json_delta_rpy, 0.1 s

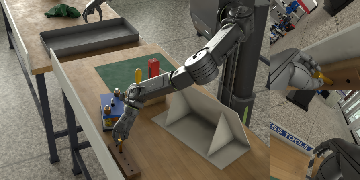R 526 -446 294, 0 0 -100, 99 -10 0, 64, tips 13 1 105, 20 77 105, 5 78 106, -8 34 55, -18 33 50. L 591 276 87, 3 2 -100, -81 -58 -4, 13, tips 12 -27 105, 21 -52 106, 5 -54 105, -8 -33 53, -18 -33 47. Base. Camera 873 1370 1093, -25 -79 -56, -95 31 -1

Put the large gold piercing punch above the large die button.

{"right": {"grip": 0.80}, "left": {"position": {"x": -1.6, "y": -11.8, "z": 14.0}, "rotation": {"roll": -0.2, "pitch": 0.0, "yaw": -2.3}, "grip": 0.00, "index": {"index_x": 0.1, "index_y": 1.0, "index_z": 0.1}}}
